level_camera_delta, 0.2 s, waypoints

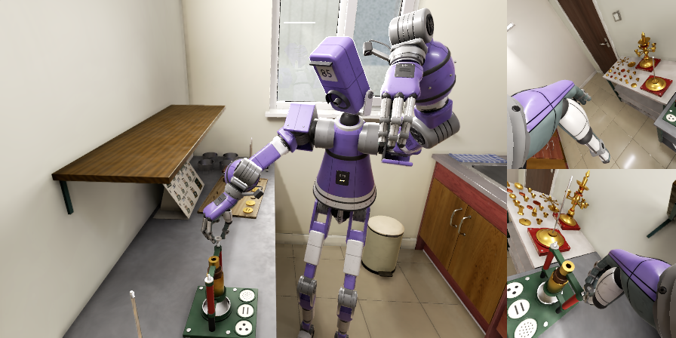R -108 549 783, -3 100 -1, -89 -3 -46, 16, tips 15 31 124, 24 63 125, 7 61 125, -10 43 56. L 272 163 595, 0 100 0, 39 0 92, 96, tips 15 12 123, 21 -106 124, 4 -106 125, -13 -107 122. Base. Camera 783, 0 38 93, 100 0 0

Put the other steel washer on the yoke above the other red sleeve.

R499506501500500500485t501509498i499496499m500497499r500500500 L500500500 B500500500
